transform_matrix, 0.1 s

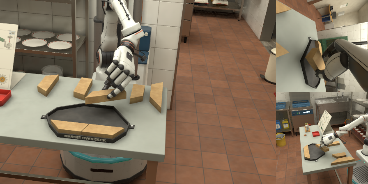R 716 55 95, 32 -58 -75, 92 37 11, 31, tips 21 31 177, 22 101 178, 9 64 89, -14 61 80, -31 59 72. Base. Camera 1934 143 730, -89 2 -46, -1 100 7
matrix: -0.214 0.923 0.319 0.716 0.726 0.368 -0.581 0.055 -0.654 0.107 -0.749 0.095; gripper: 0.031; thumb: 0.021 0.031 0.177; index: 0.022 0.101 0.178; middle: 0.009 0.064 0.089; ring: -0.014 0.061 0.080; little: -0.031 0.059 0.072
base: 0.000 0.000 0.000

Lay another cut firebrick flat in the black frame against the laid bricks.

matrix: -0.076 0.966 0.248 0.741 0.743 0.221 -0.632 0.061 -0.665 0.136 -0.734 0.094; gripper: 0.016; thumb: 0.021 0.054 0.172; index: 0.024 0.080 0.173; ring: -0.014 0.061 0.079
